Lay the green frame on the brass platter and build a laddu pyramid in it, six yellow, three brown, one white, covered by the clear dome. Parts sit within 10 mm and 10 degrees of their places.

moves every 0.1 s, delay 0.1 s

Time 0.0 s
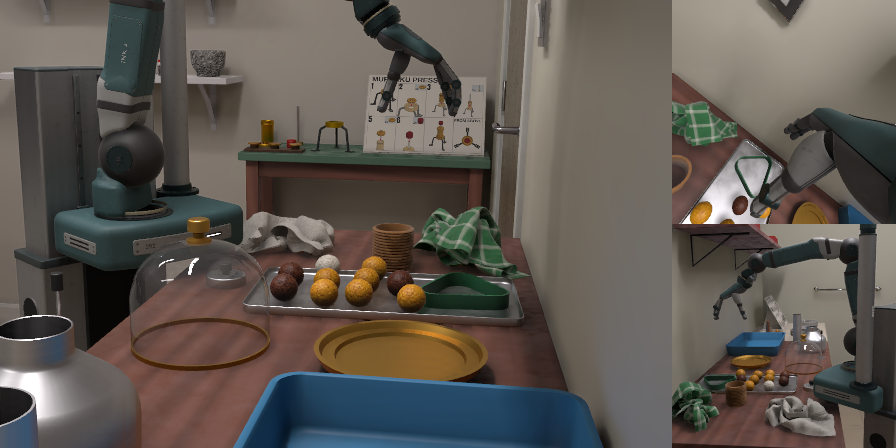C513 R533530598500600501598500481096t515488623i521606624m504606625e417469615

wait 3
Re500497500
hold
Re501493500
R500501500e501491500
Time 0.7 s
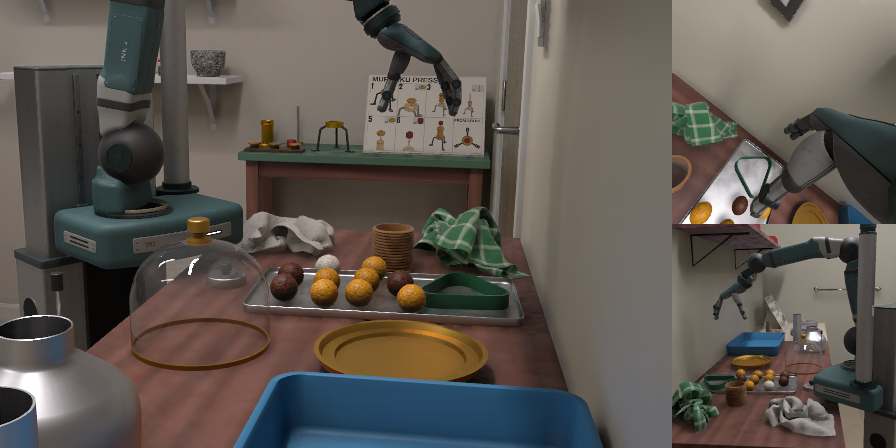C513 R533530598500600501598500481096t515488623i521606624m504606625e417469615

Re501489500
Re501490500
Re502489500
Re502487500
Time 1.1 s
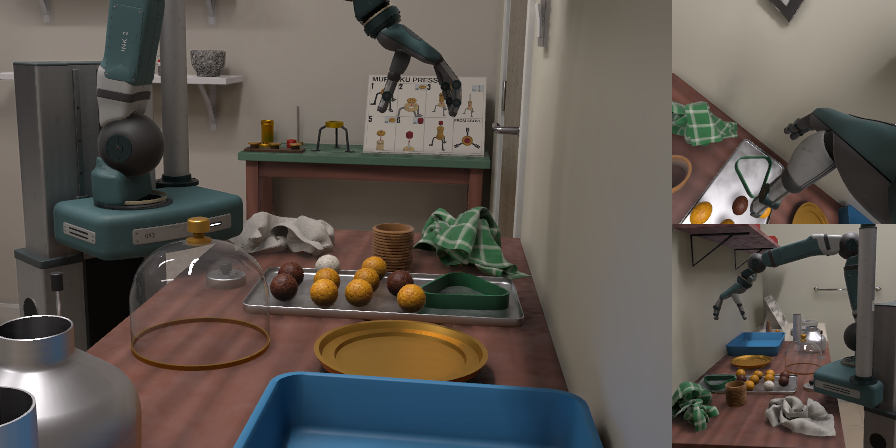C513 R533530598500600501598500481096t515488623i521606624m504606625e418465615

Re502485500
Re503484499
Re504484499
Re504483499
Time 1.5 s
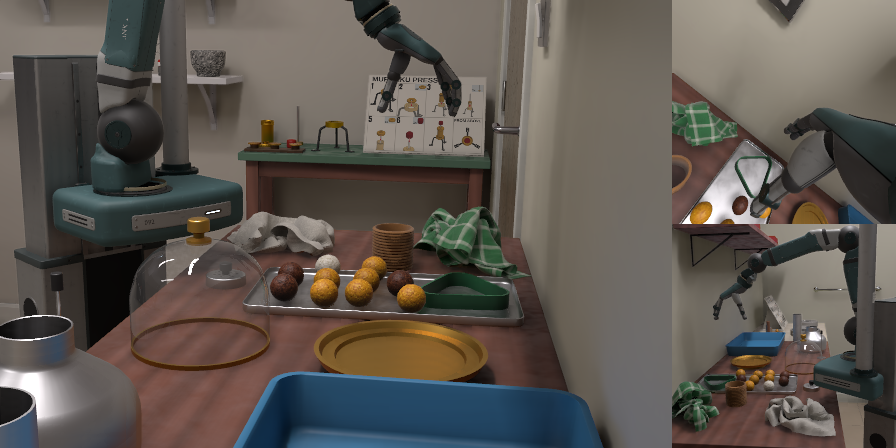C513 R533530598500600501598500481096t515488623i521606624m504606625e419459614

Re505481499
Re506480499
Re506480499
Re507480499
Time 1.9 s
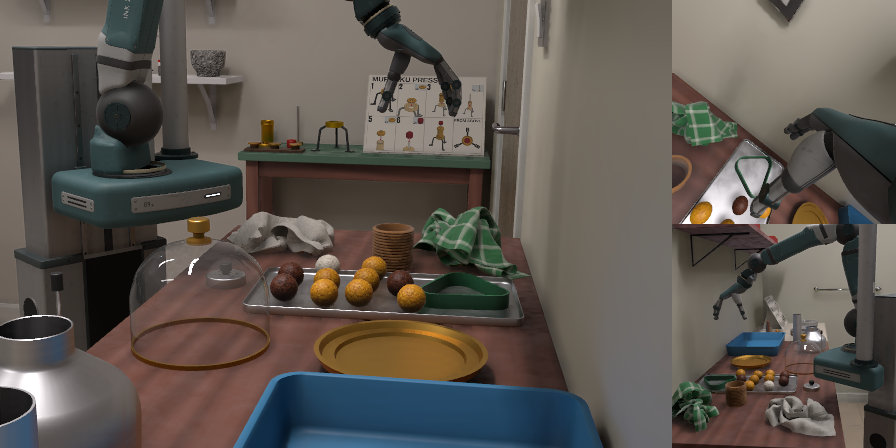C513 R533530598500600501598500481096t515488623i521606624m504606625e421452614

Re508480499
R500501500e508480499
Re508480498
Re509480498
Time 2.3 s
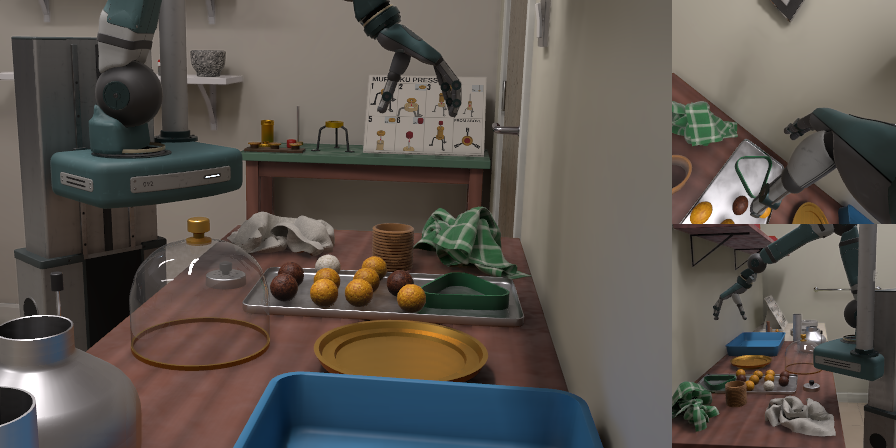C513 R533530598500600501598500481096t515488623i521606624m504606625e424443614

Re509480498
Re510480498
Re511480498
Re511480498
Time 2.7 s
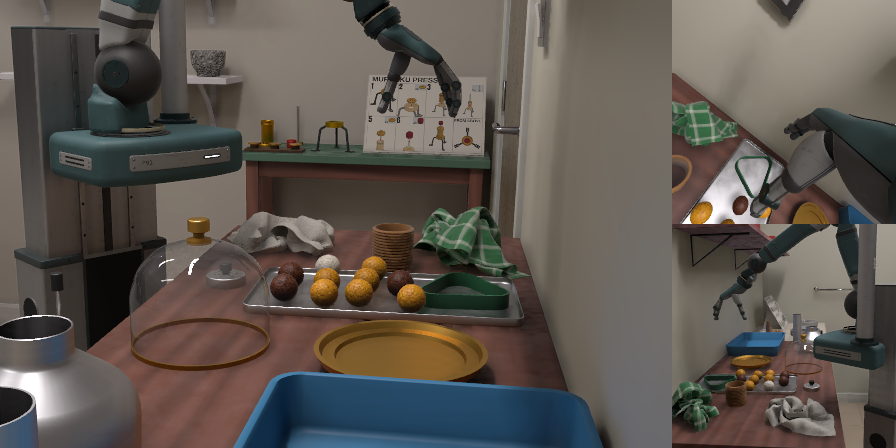C513 R533530598500600501598500481096t515488623i521606624m504606625e428435613

Re511481498
Re512482498
Re512482498
Re512482498
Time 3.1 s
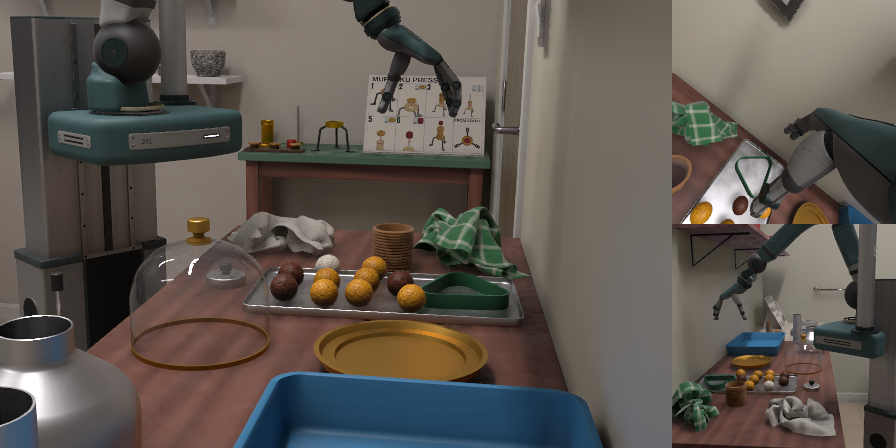C513 R533530598500600501598500481096t515488623i521606624m504606625e433427612

Re513483498
Re513483498
Re513483497
Re514484497
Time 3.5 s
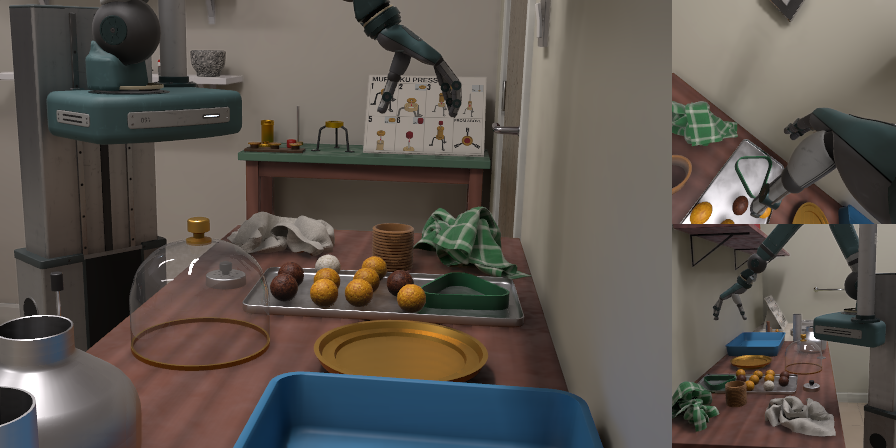C513 R533530598500600501598500481096t515488623i521606624m504606625e438420611

Re514484497
Re514485497
Re514485497
R500499500e514486497
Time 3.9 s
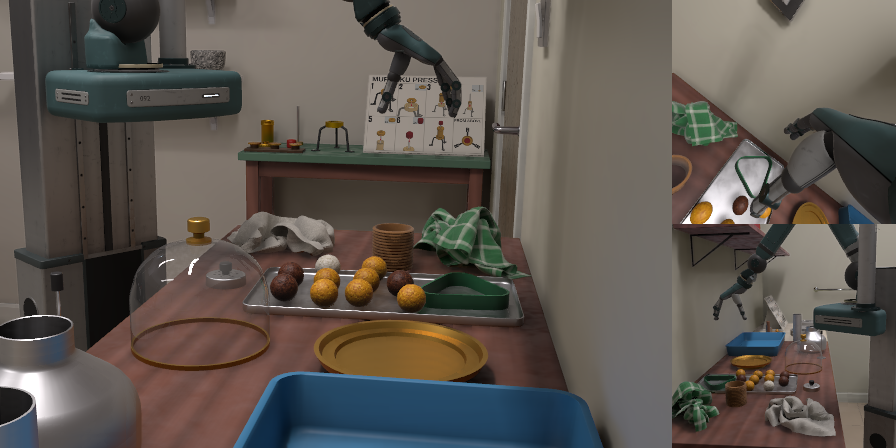C513 R533530598500600501598500481096t515488623i521606624m504606625e444414610

Re514486497
Re515487497
Re514488497
Re512490498
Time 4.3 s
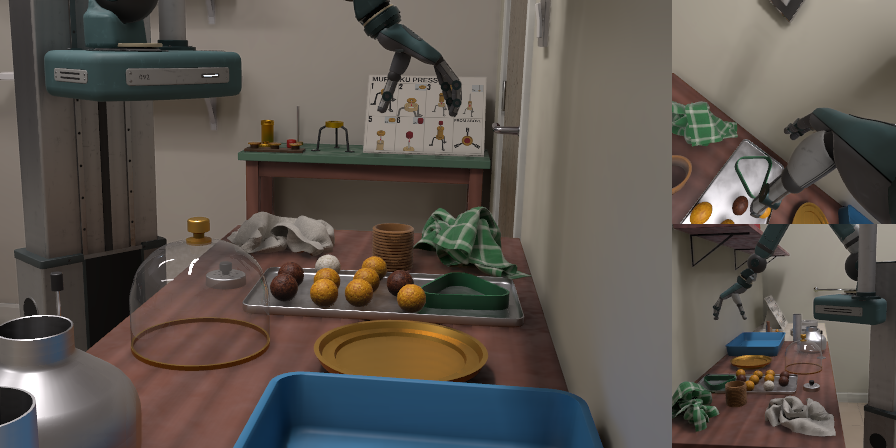C513 R533530598500600501598500481096t515488623i521606624m504606625e450408609

R499500499e510492498
Re508493498
R499499500e508494499
Re506495499
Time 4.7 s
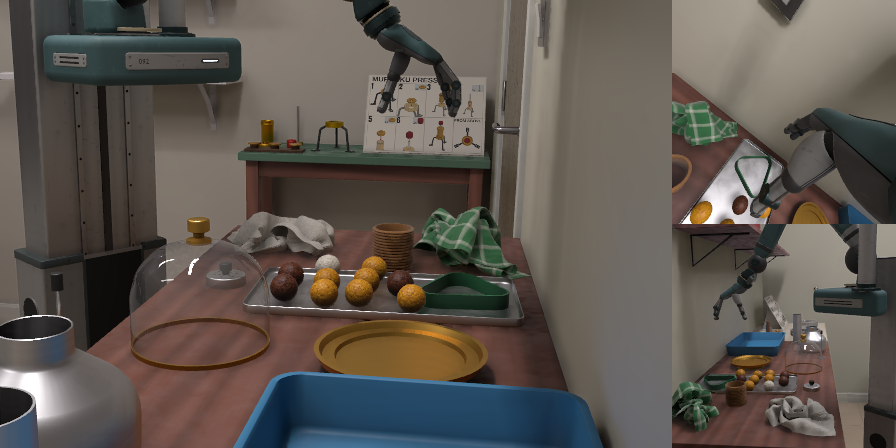C513 R533530598500600501598500481096t515488623i521606624m504606625e455405608

Re505496499
hold
Re504497499
hold
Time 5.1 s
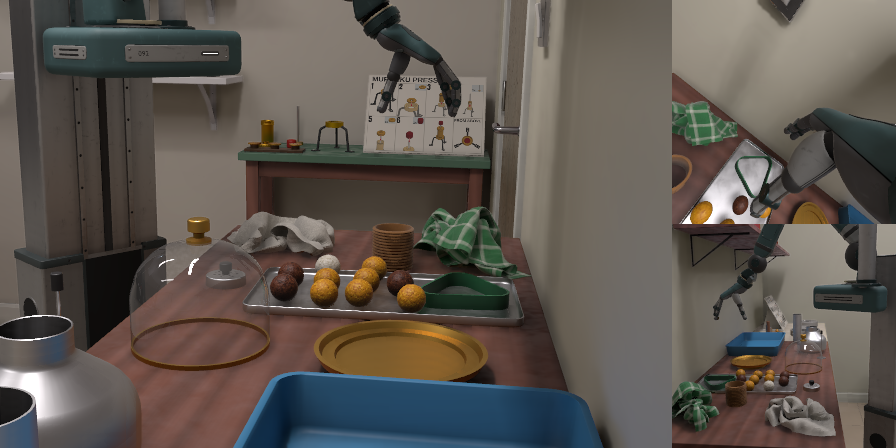C513 R533530598500600501598500481096t515488623i521606624m504606625e457403608

hold
hold
hold
R502509497500501500500t500505501i500495501m500494500
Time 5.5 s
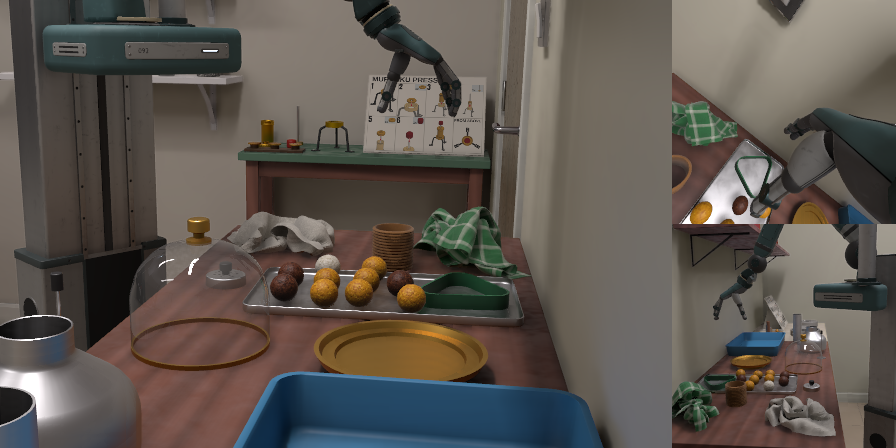C513 R533530598500600501598500481096t515488623i521606624m504606625e458403607

R504520494501502500500t500512501i500488501m500488500
R507535489502505499500i500486501m500488500
R509544486504509498500t500513500i500489500m500488500
R509551484506512497500t500512500i500489500m500488500
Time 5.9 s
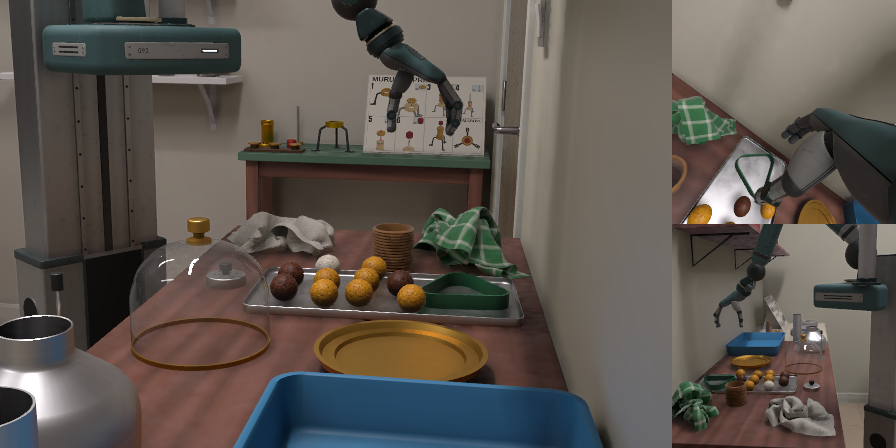C513 R535540595501600503597500477079t515499624i521592626m504595625e464408605

R509553483508514497500t500513500i500489500m500488500
R508554483508515496500t500513500i500489500m500488500
R508553483508515496500t500511500i500489500m500488500
R507552484507513496500t500510500i500488500m500488500
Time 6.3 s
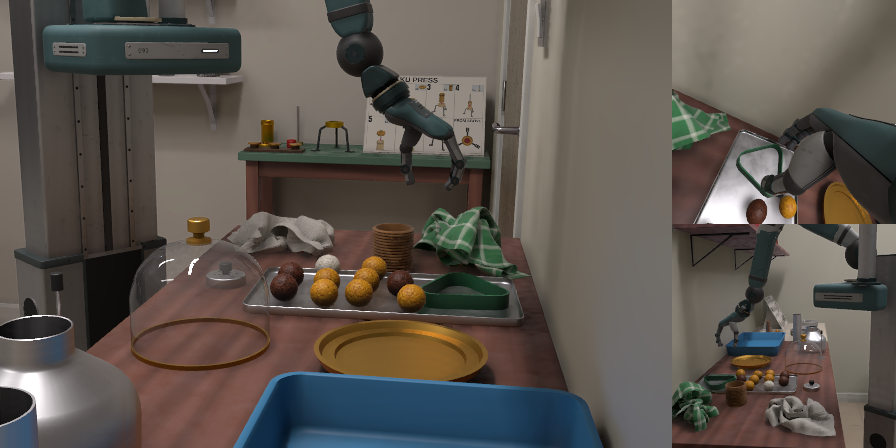C513 R539562589506599513591500458050t515514624i521579626m504580625e478425599

R507550486506511497500t500509500i500487500m500488500
R504547491504507498500t500509500i500494500m500495500
R501542495502504499500t500503500i500495500m500495500
R500532498t500503500m500497500
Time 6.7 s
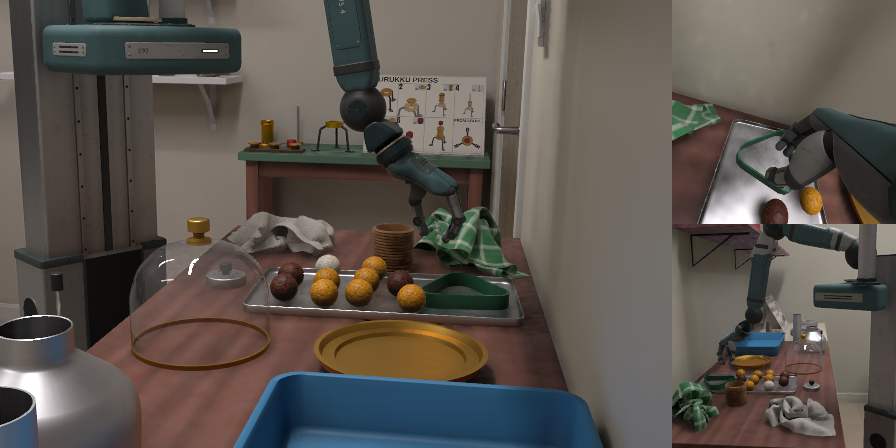C513 R542582585511598519584501446027t515525624i521567626m504568625e486444594

R499523499t500502499i500497499m500498499
R499513499t501511498i500492498m500496499
R500505499t500503499i500498499m500499499
R500501500t501508498i500495498m500497499
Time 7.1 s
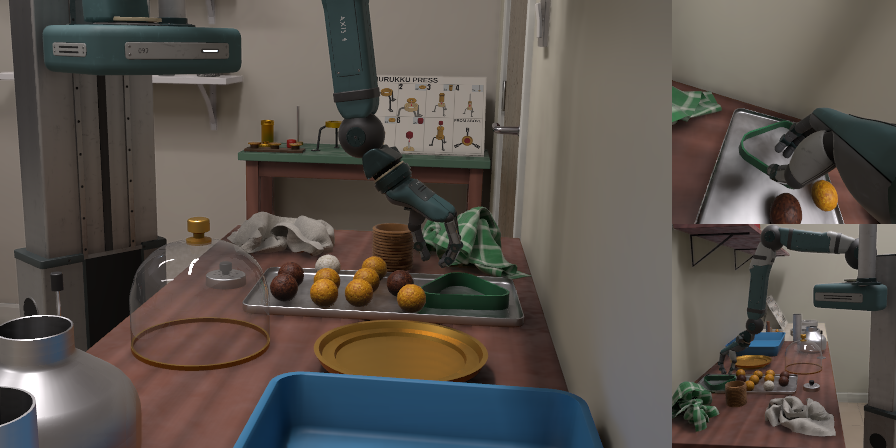C513 R542590585512597519584501446020t515529624i521563625m504565625e489454593

R500500500t499497501i500504501m500501501
hold
hold
R500509500
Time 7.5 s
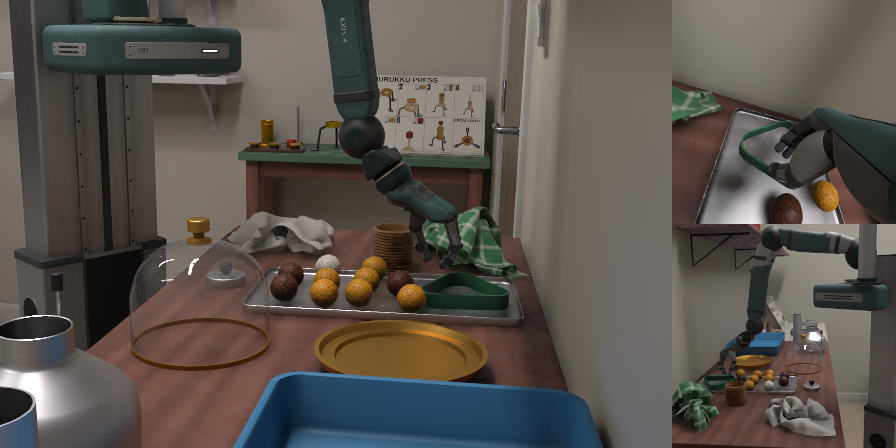C513 R542591584512597519584500446018t515530624i521564625m504564625e489455593

R500518500i500501500
R499524500
R499522499
R499517499
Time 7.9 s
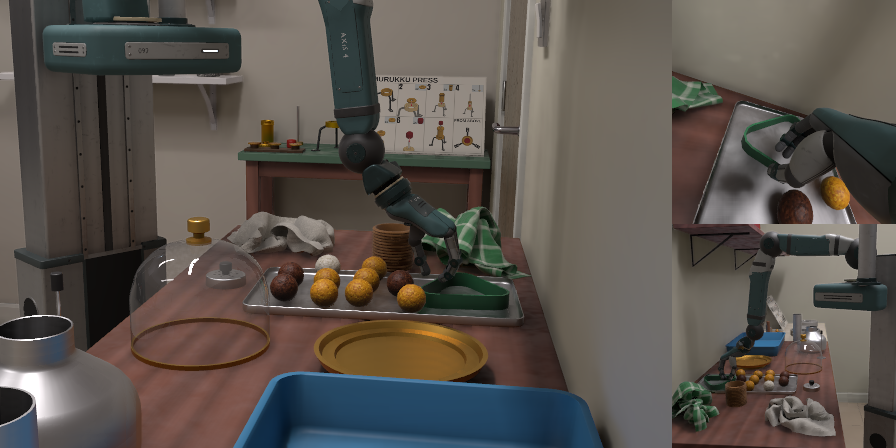C513 R542597584512597519584500446020t515529624i521565625m504565625e490460593

R499511500
R500505500
hold
hold
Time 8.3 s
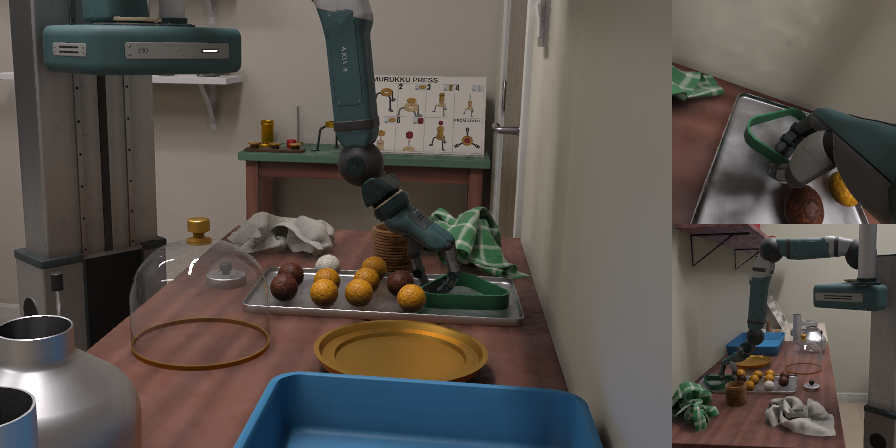C513 R542602584512597519584500446020t515529624i521565625m504565625e490465593

hold
Rt500505500i500496500m500495500
hold
Ri500495500m500494500
Rt500504500i500495500m500494500
Rt500504500i500495500m500494500
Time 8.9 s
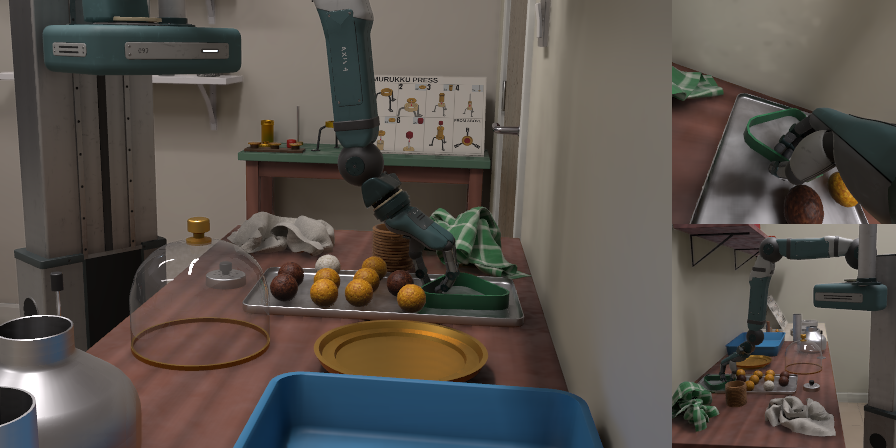C513 R542602584512597519584500446012t515534624i521561625m504560626e490465592

Ri500495500m500494500
Rt500504500i500495500m500494499
Rt500504500i500495500
R500495500t500501499i500499499m500499499
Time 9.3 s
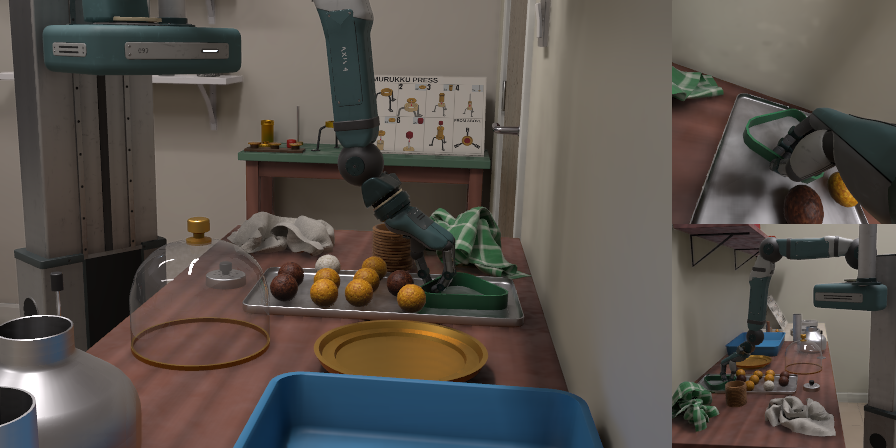C513 R542602584512597519584500446002t515537624i521555626m504553626e490465592

R500485500t501505498i500498499m500498499
R500471499t501509497i499496498m500497499
R500457499t501510497i499494498m500496498
R500448497
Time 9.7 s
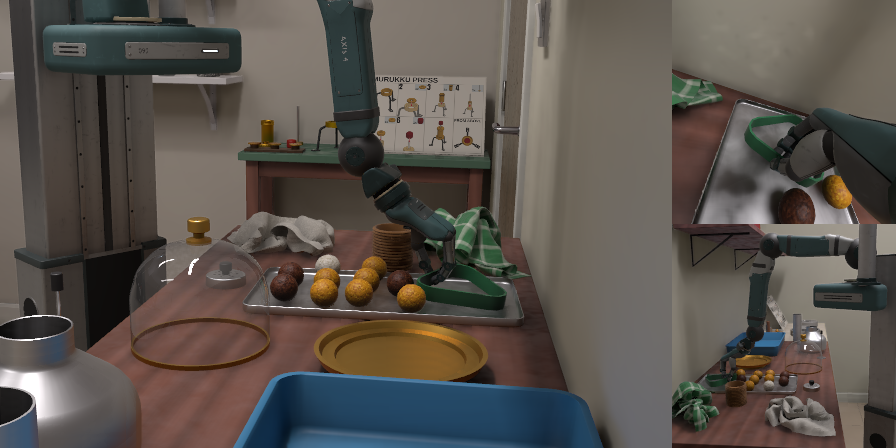C513 R542596584512597519584500446000t515538624i521554625m504552626e490460593

R501445495500501500500i500493497m501495498
R503445490500502500500
R505447484500503500500t500509497
R508455475500504500500
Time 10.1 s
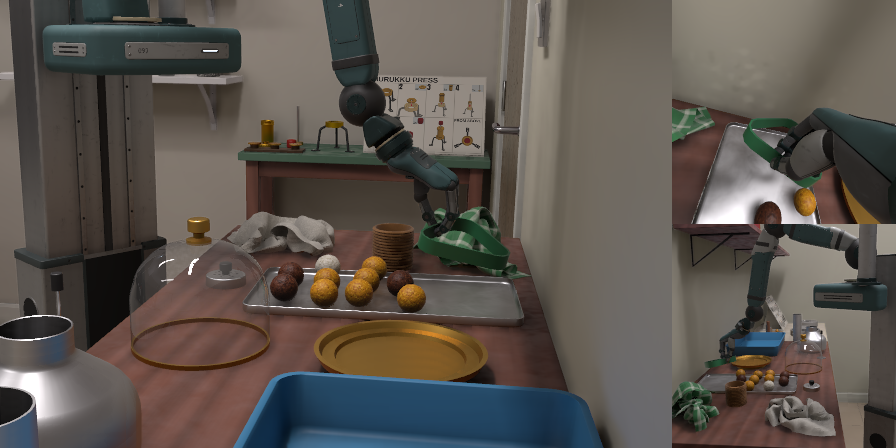C513 R542574582513597519583500444000t516539624i521554625m504552626e484440593

R510470465500506501500
R512487456500507501500
R512499448500509500500
R509505444500509500500
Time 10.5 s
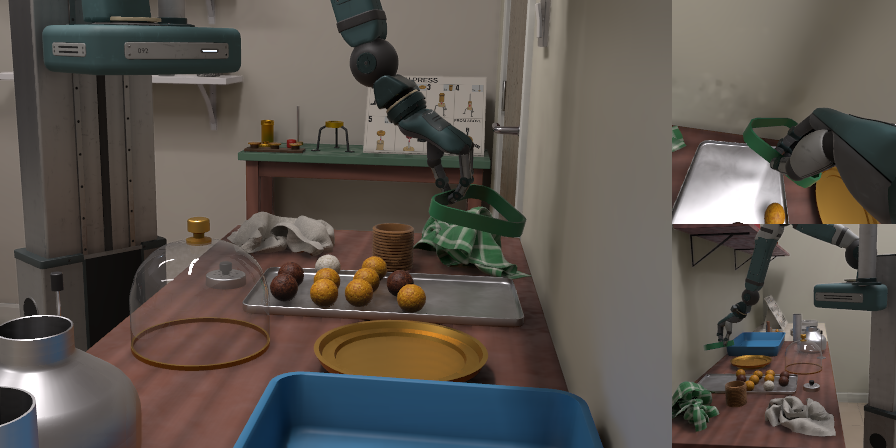C513 R546561569514597518579500438000t516539624i521553625m505552626e478431589

R503507442500509500500
R496509443499509500500
R488511444499510499500
R479511448500510499500
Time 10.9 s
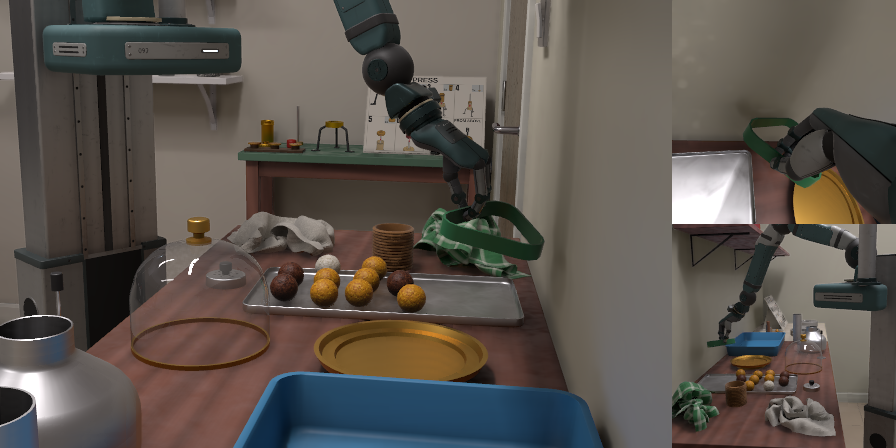C513 R548564546515598516570501429000t516539624i521553625m505552626e477438578

R470512452500510500500
R462513458500510500500
R456513464499510500500
R453516470499510500500
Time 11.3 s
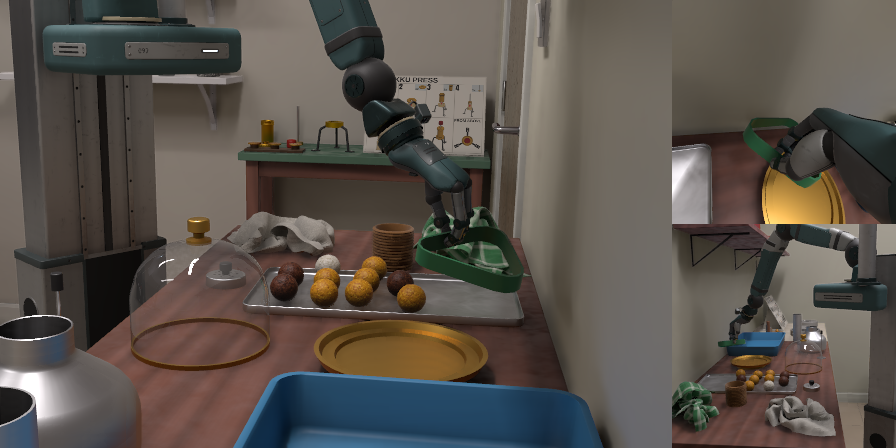C513 R538569527518597514559501419000t516539624i521553625m505552626e472442568

R452521475500509500500
R458529481500508500500
R470537486500506500500
R482537492
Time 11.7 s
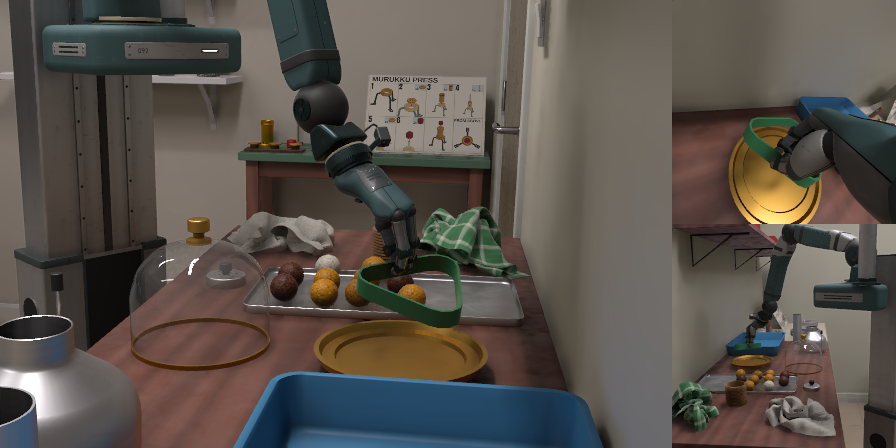C513 R520577517520597511548500412000t516539624i521553625m505552626e467446559

R492529496
R497517498499500500500
hold
R499502500
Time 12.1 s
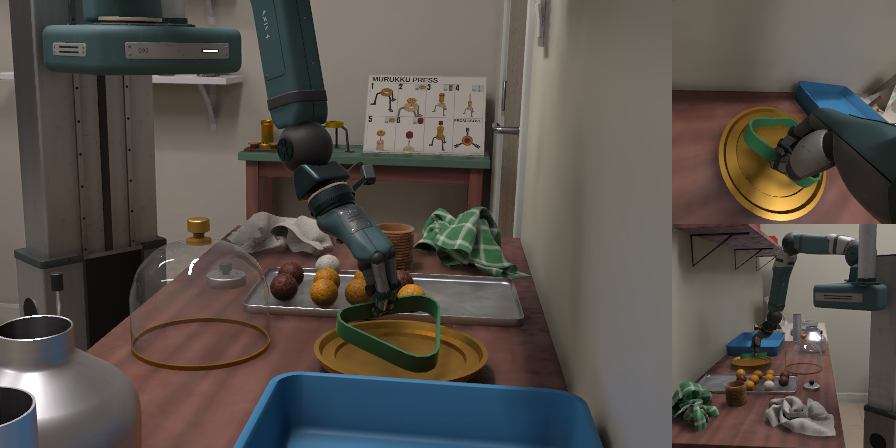C513 R515589515520597510546500411000t516539624i521553625m505552626e467456556

hold
hold
R502506499499498501500
R504513499498496503500
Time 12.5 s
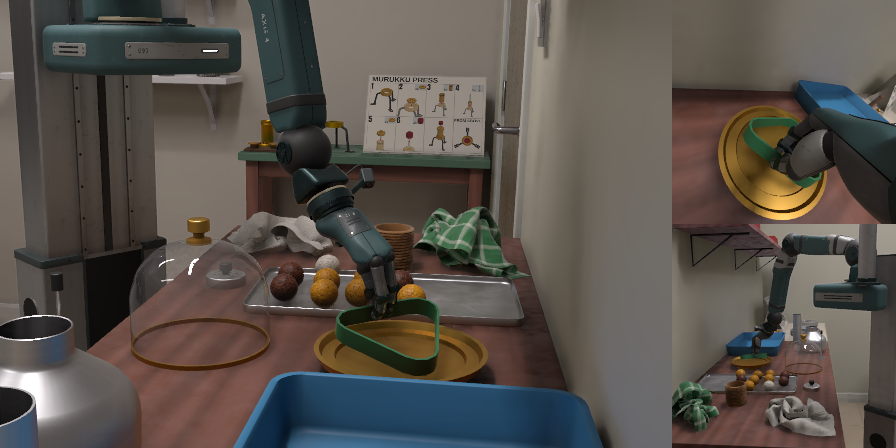C513 R515590515520597510546500411000t516539624i521553625m505552626e467457556

R503518499497492505500
R501518499496490507500
R499513499494487508500
R497509499493486509500i499495498m500495497
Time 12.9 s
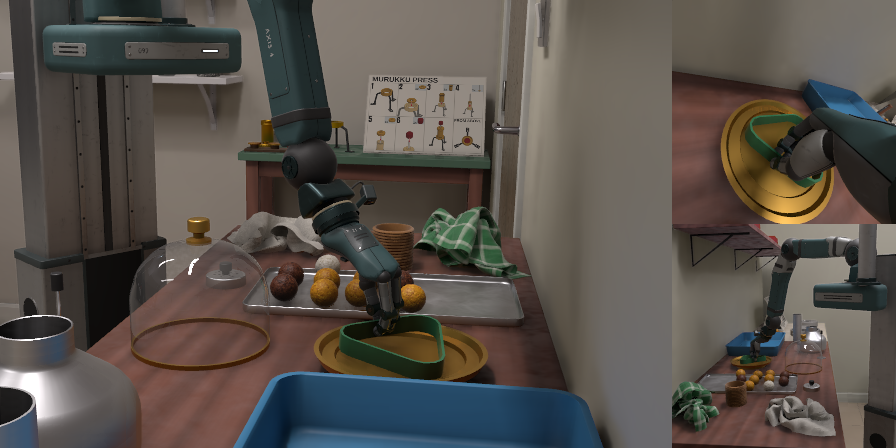C513 R516596514513599508554500416000t516539624i521553625m505552626e468463555

R496505499493485509500
R496502498493485509500
R496500498492485508500
R496500498492486507500
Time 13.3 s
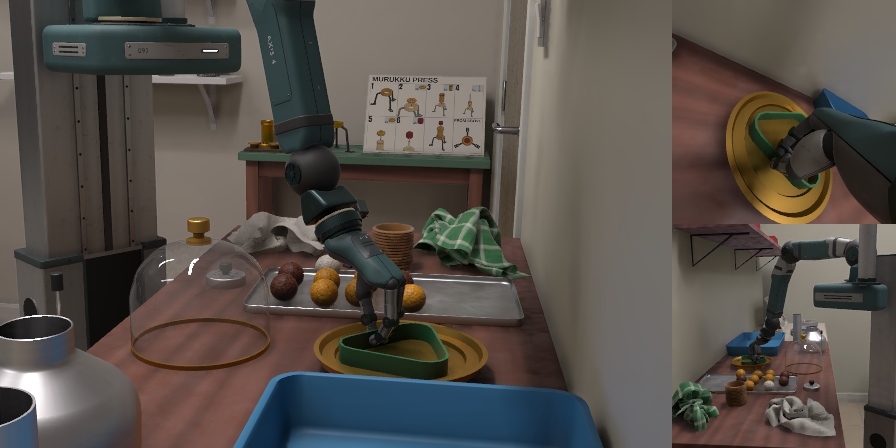C513 R514599513499600499571500429000t516539624i521553625m505551625e468465555

R495501498491486507500
R496501497490485507500
R496501497490485507500
R496501497490486506500
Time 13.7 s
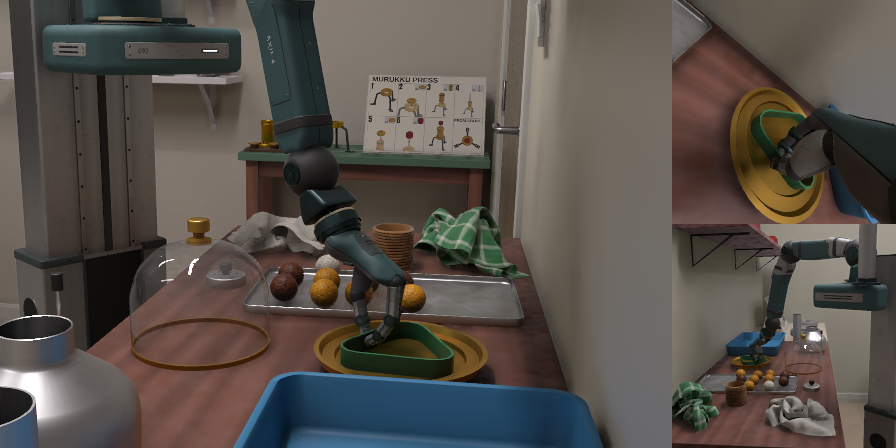C513 R512599512491599486584500445000t516539624i521553625m505551625e468465555

R496501497489486505500
R496501497488486505500
R496501497488487505500
R496501497487487504500
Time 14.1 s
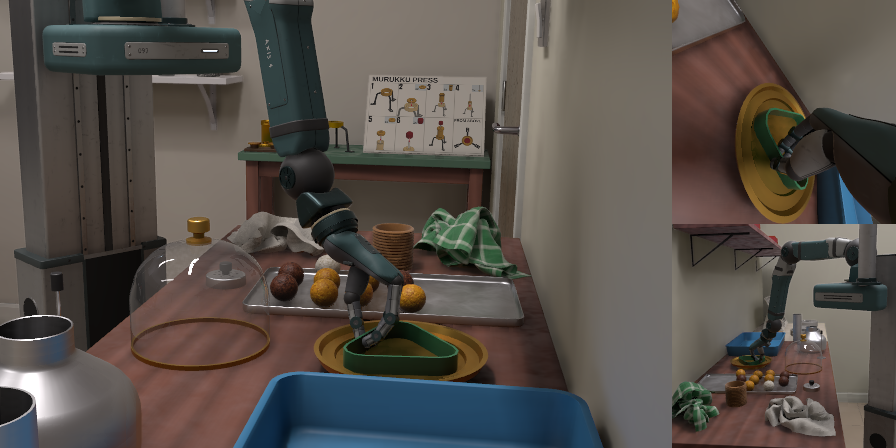C513 R511599510488595471592500461000t516539624i521553625m505551625e468465555

R497502497487488504500
R497502497486488503500
R497502498485489503500
R497502498485489502500t499509497i500495499
